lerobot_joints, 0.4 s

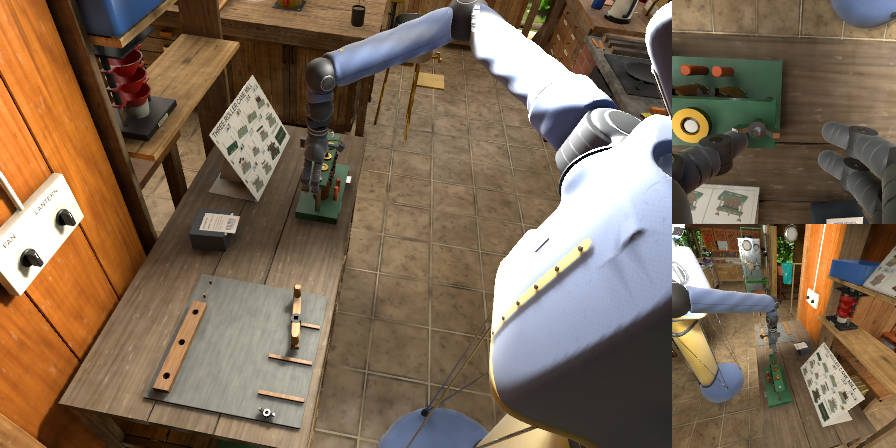R joints 98 59 -113 103 -73 0 37, 723 -445 200, 1 1 -100, -12 99 1, 69, tips 0 -46 175, 15 45 176, -15 45 177. Torso joints 896. Base. Camera 396 560 1116, 16 -67 -73, -95 -31 7
{"j1.pos": 98.1, "j2.pos": 58.9, "j3.pos": -112.6, "j4.pos": 103.3, "j5.pos": -72.8, "j6.pos": 0.2, "j7.pos": 36.6, "grip.pos": 45, "thumb_x.pos": 0.0, "thumb_y.pos": -46.3, "thumb_z.pos": 175.1, "index_x.pos": 15.2, "index_y.pos": 45.3, "index_z.pos": 176.3, "middle_x.pos": -15.2, "middle_y.pos": 45.4, "middle_z.pos": 176.8, "t1.pos": 896.3, "forward.pos": 0.0, "left.pos": 0.0, "turn_left.pos": 0.0}

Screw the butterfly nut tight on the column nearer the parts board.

{"j1.pos": 98.8, "j2.pos": 56.8, "j3.pos": -112.3, "j4.pos": 102.1, "j5.pos": -74.0, "j6.pos": 1.5, "j7.pos": 39.3, "grip.pos": 48, "thumb_x.pos": 0.0, "thumb_y.pos": -49.2, "thumb_z.pos": 175.2, "index_x.pos": 15.2, "index_y.pos": 44.6, "index_z.pos": 176.0, "middle_x.pos": -15.2, "middle_y.pos": 46.1, "middle_z.pos": 176.6, "t1.pos": 898.8, "forward.pos": -0.4, "left.pos": -0.2, "turn_left.pos": -0.1}
